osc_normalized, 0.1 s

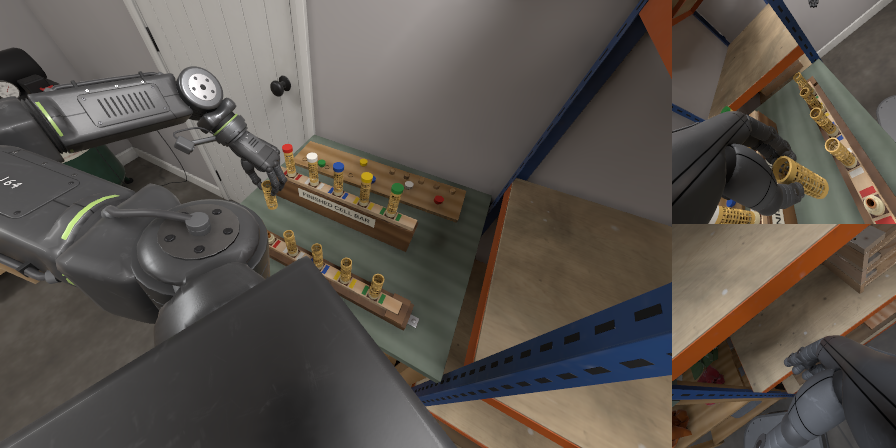R 262 -329 105, -14 87 -48, 76 -21 -61, 81, tips 13 -10 103, 18 89 104, 3 90 105, -11 90 102, -24 88 86. L 210 464 208, 1 0 -100, -57 82 0, 18, tips 12 -25 104, 20 -56 105, 5 -55 105, -8 -35 48, -18 -35 44. Base. Head 53 53. Camera 94 60 595, 36 49 -80, 80 -60 0

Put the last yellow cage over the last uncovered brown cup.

[0.000, 0.000, 0.000, 0.000, 0.000, 0.000, -1.00, 0.000, 0.000, 0.000, 0.000, 0.000, 0.000, 0.000, 0.000, 0.000, 0.000, 0.000, 0.000, 0.000, 0.000, 0.000, -0.039, -0.001, -0.088, -0.004, -0.002, -0.045, 0.92, 0.000, 0.000, 0.000, 0.000, 0.000, 0.000, 0.000, 0.000, 0.000, 0.000, 0.000, 0.000, 0.000, 0.000, 0.000, 0.000, 0.000, 0.000, 0.000, 0.000]
